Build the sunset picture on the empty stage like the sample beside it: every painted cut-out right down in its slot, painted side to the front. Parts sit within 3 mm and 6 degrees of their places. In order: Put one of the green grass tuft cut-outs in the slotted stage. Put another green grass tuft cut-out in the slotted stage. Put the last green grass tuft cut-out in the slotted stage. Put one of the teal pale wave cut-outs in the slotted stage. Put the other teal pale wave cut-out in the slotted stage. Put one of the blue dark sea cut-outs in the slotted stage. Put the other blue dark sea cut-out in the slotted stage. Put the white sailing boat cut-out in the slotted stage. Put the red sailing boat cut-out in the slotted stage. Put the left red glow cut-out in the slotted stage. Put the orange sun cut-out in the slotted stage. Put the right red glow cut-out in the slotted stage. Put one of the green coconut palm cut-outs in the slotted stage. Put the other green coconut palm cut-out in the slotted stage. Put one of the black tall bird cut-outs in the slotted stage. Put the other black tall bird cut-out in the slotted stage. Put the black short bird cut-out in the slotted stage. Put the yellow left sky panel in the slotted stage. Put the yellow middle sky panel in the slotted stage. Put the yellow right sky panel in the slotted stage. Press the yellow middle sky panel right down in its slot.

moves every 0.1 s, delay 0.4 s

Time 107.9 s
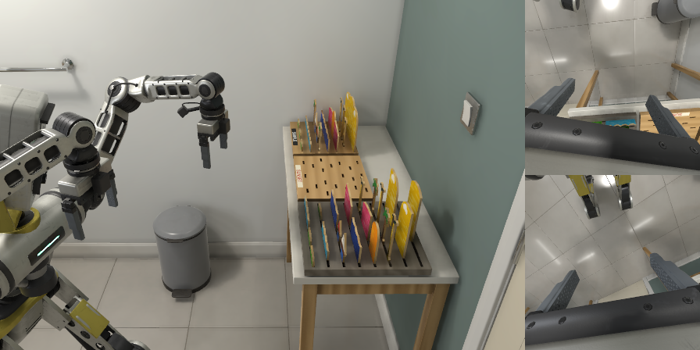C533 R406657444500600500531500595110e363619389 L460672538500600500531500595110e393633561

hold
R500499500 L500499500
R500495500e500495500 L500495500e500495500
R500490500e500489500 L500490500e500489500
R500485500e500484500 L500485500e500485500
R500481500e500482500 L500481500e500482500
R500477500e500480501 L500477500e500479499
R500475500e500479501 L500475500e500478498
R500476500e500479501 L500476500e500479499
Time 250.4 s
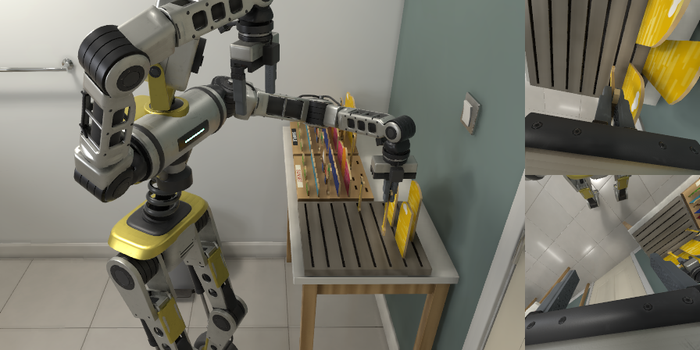C533 R493598466500600500546500589110e441560419 L582690512501600500600499501006e535648566

L496502553
L497501553
L497501553
L497501553
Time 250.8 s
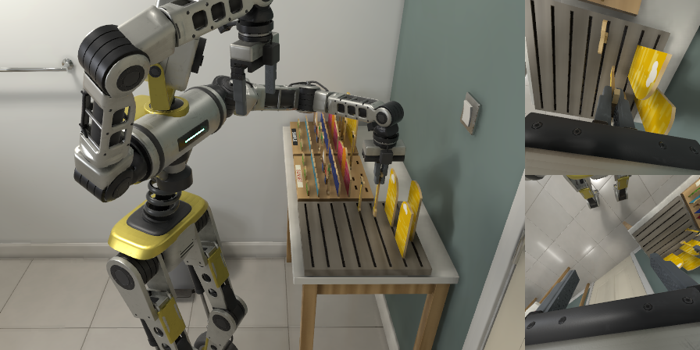C533 R493598466500600500546500589110e441560419 L580690535500600500600500501006e527644584

L497501553
L497501552
L497502551
L497504549
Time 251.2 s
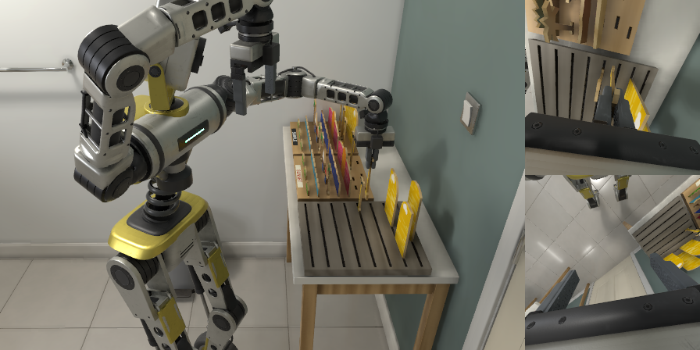C533 R493598466500600500546500589110e441560419 L578691558500600500600500500006e517637597

L497507540
L498509530
L499510519
L500510509
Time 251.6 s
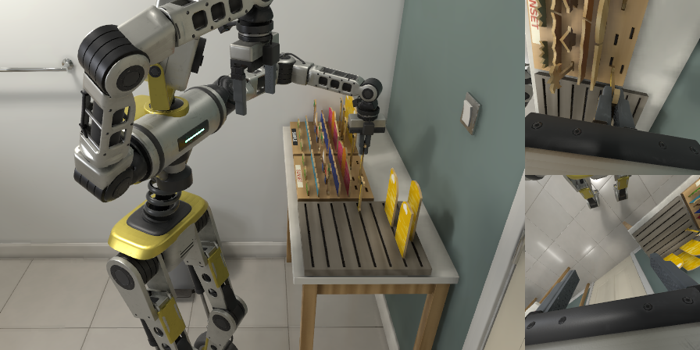C533 R493598466500600500546500589110e441560419 L576692581500600500600500501006e508628604

L500507503
hold
L500500500
hold
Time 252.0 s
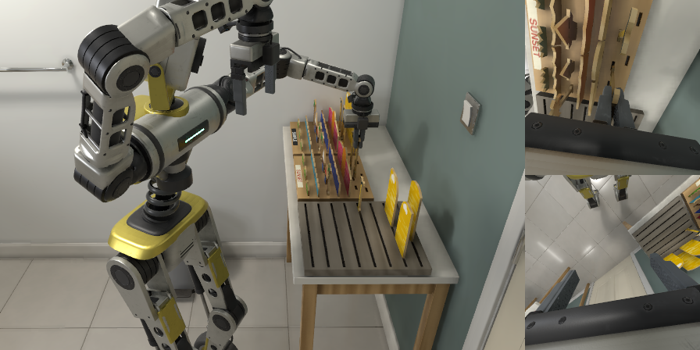C533 R493598466500600500546500589110e441560419 L575695595500600500600500501006e505624606

hold
L500501500
L499502500
L499504500
L500505500
L500506500
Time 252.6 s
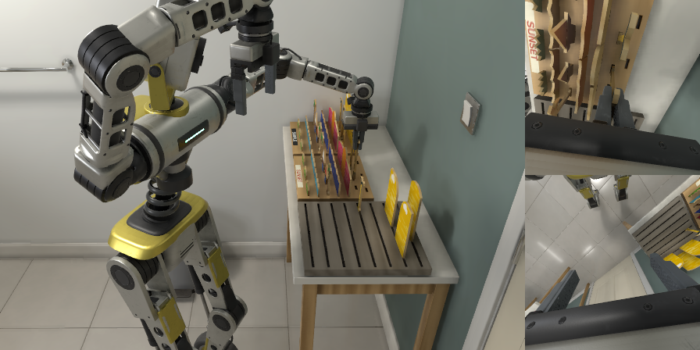C533 R493598466500600500546500589110e441560419 L575697596500600500600500501006e505625606

L500506500
L500506500
L500506500
L500506500
